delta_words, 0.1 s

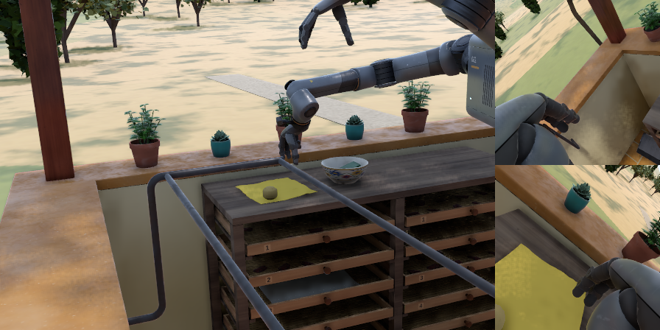R 122 472 1842, 2 100 0, -30 0 95, 70, tips 16 3 124, 28 90 124, 6 90 125, -13 40 67. L 202 74 1476, 0 100 0, 100 0 -4, 96, tips 17 13 122, 29 -106 123, 6 -107 125, -18 -107 121. Camera 602, -1 26 97, 100 5 0

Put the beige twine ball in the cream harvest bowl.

R left 42 down 18 near 25 tipnear 1 tipleft 2 open 1t500500500i500500500m500500500r500500500 L right 0
